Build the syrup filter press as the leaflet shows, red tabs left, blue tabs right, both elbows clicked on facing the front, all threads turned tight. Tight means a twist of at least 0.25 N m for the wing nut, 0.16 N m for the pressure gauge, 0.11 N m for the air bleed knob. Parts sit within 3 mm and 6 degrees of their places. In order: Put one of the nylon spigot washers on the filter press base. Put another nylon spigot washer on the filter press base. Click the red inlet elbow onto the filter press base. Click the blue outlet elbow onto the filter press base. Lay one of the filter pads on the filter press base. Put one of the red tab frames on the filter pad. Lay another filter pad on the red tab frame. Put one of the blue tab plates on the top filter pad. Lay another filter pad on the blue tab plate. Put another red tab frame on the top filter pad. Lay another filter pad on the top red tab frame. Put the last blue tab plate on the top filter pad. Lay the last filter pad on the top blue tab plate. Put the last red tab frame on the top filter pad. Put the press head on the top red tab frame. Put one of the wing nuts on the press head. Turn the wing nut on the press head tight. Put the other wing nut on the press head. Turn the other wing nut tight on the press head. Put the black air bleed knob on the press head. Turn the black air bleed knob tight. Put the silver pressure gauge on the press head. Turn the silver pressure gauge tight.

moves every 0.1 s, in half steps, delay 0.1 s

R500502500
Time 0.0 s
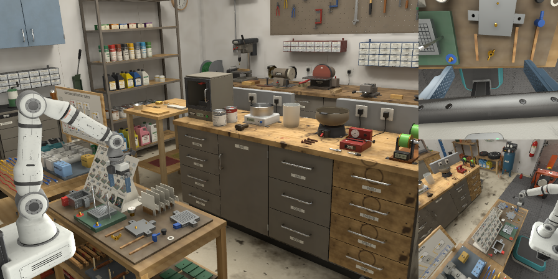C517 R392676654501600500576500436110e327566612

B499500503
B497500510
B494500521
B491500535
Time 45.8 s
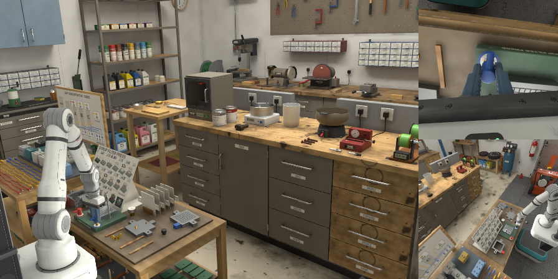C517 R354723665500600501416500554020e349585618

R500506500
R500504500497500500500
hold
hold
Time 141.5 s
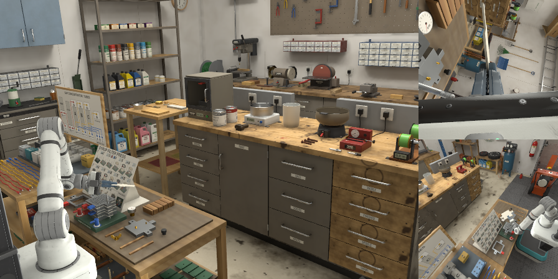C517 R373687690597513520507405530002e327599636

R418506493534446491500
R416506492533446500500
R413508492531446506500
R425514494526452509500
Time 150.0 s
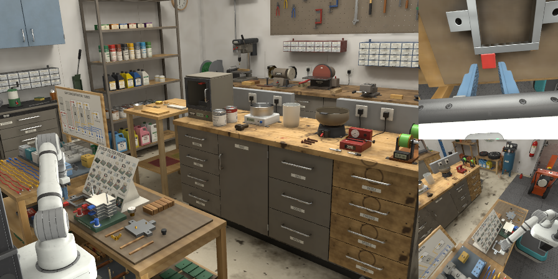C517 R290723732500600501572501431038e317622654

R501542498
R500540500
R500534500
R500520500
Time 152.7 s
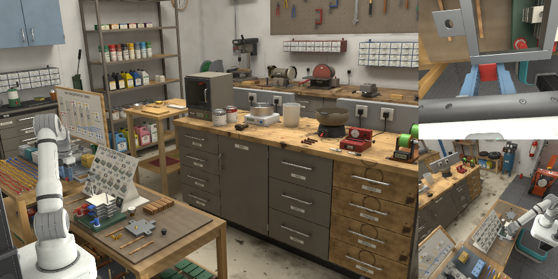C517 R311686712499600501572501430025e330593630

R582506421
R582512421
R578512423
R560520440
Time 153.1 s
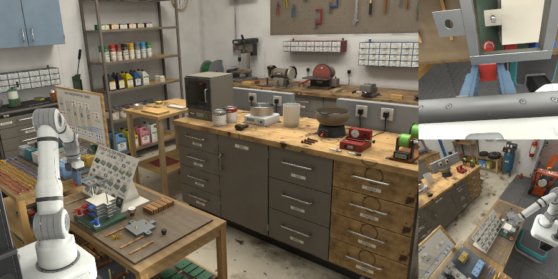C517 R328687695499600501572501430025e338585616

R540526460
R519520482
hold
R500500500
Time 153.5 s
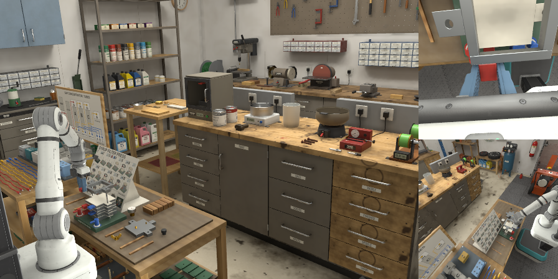C517 R335691688500600500572501430025e341582610

hold
hold
hold
R500504500
R500510500502502497500
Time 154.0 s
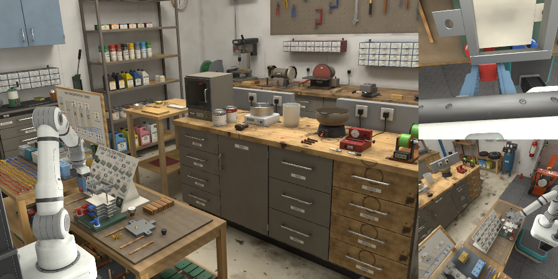C517 R335691688500600500572500430025e341582611

R500516500
R498518499
R500522500
R501524498
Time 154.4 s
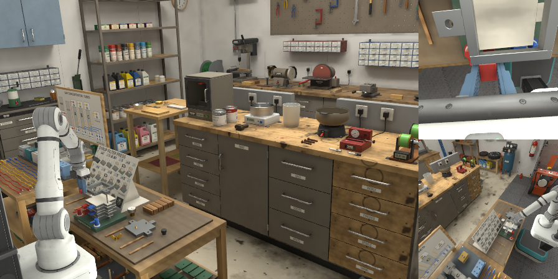C517 R335694688501600502571501430025e341583612

R502526501
R500518500
R500510500
hold
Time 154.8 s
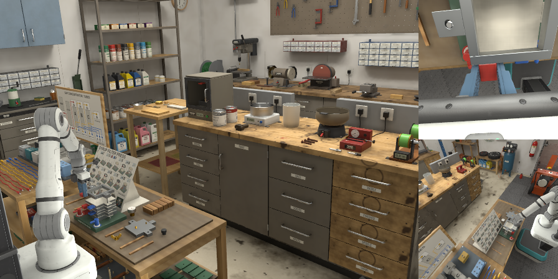C517 R335698688501600502571501430025e340584614

hold
R501500498498498499500
R501496498
R501500498
R500504500
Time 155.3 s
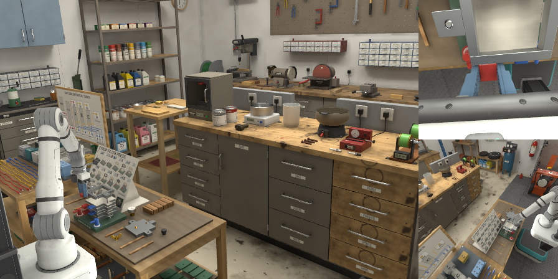C517 R335698688501600501572500430025e340584614

R500506500
hold
hold
hold
R501522498
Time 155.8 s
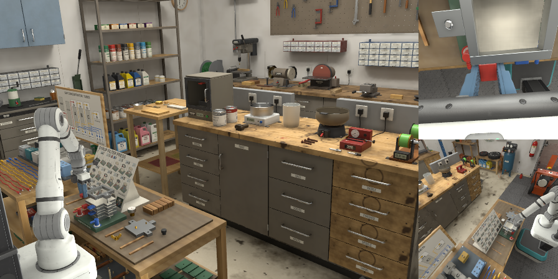C517 R335699688501600501572500430025e340584614

R501542498
R500544500
R500528500
R501512498
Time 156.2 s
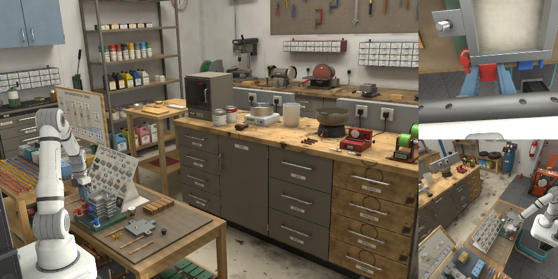C517 R335705688501600501572500430025e340585618

hold
hold
R500500500
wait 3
R500502500500500500513
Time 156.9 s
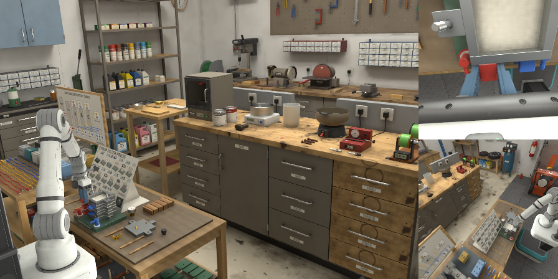C517 R335706687501600501572500430025e340586619

hold
hold
hold
R500494500
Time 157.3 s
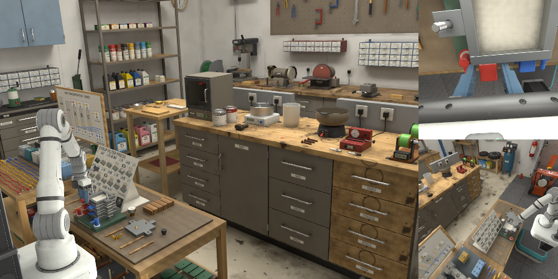C517 R335706688501600501572500430038e340586619

R500472500
R508454493
R526450479
R549460462498502499500
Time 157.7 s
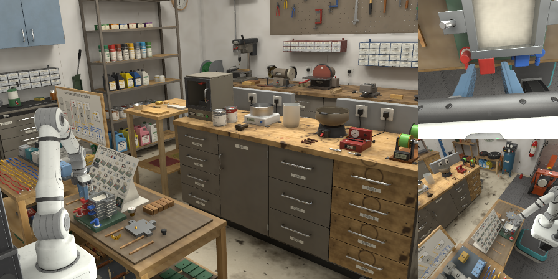C517 R337698686501600501572501430038e341583612

R572476444
R588492436499502502500
R599506442499502502500
R605514456500504500500
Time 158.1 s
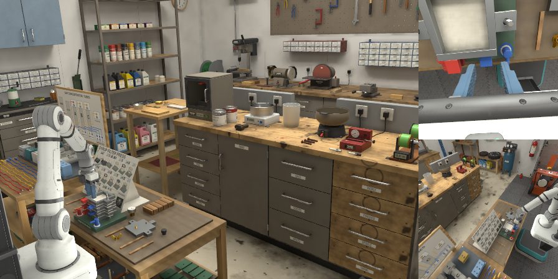C517 R354695674500600501571501429038e347579602

R609522474
R612528487498502499500
R614534498498502499500
R614536505498504499500
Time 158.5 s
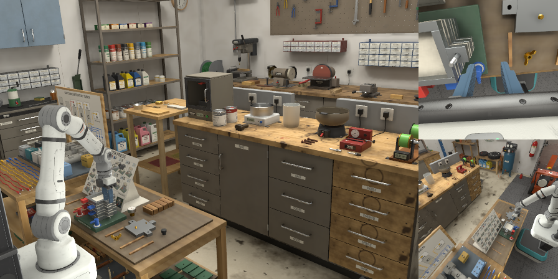C517 R377700670500600500569500428038e354581604

R611536508
R612538511500504500500
R612540511
R613540510
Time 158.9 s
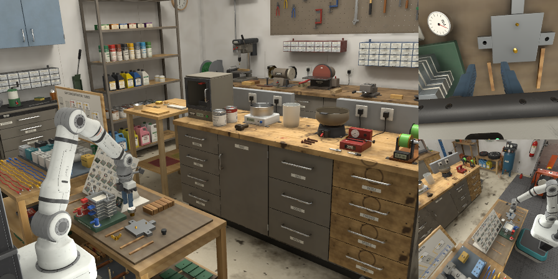C517 R400707671499600500567500426038e367586613

R613540510500502497500
R598542509
R565550506501502498500
R530548503
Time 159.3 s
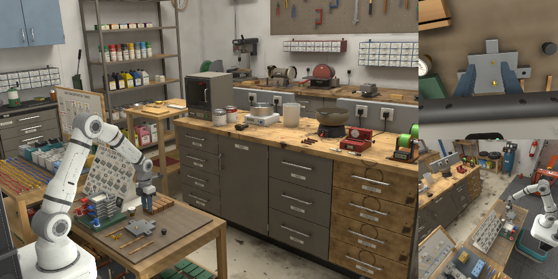C517 R419716672500600500567500425038e379594619

R510530503
hold
hold
R499522502499500502500
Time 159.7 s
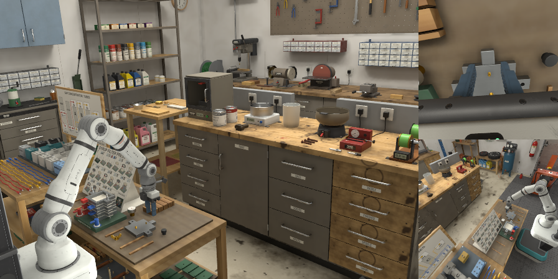C517 R421720673500600500566500425038e381595621

R500542503498500503500
R502558501
R503560500499502502500
R500550500
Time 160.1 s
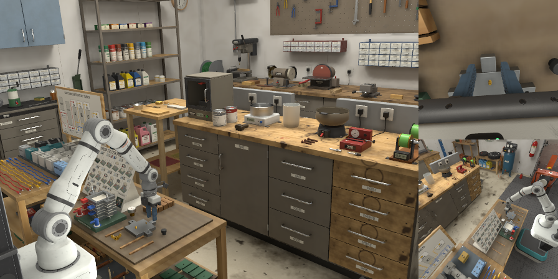C517 R421728673499600499566500425038e384599625

R500534500500500500500
R498516499
hold
R500502500
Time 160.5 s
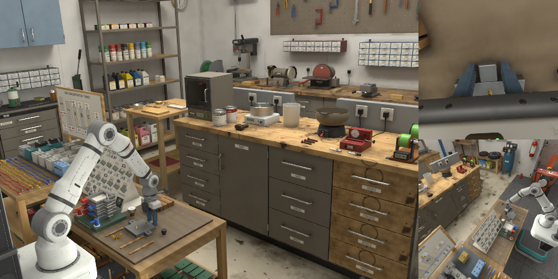C517 R421734673498600499566500425038e387603628

hold
R500502500500500500462
hold
hold
hold
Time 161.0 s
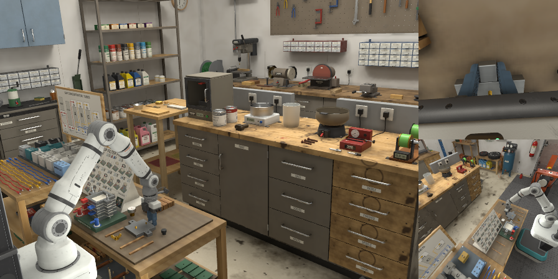C517 R421734673498600499566500425026e387603628

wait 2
R500498500
R500478500500496500500
R499454502500490500500
R484440501499470502500
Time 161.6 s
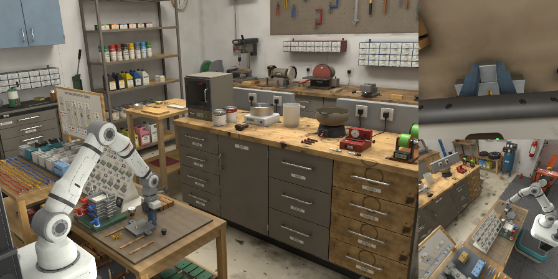C517 R421733673499600499567500426026e386602628

R469440502500450503500
R456444505500438503500
R451448506499436502500
R449452504499436502500
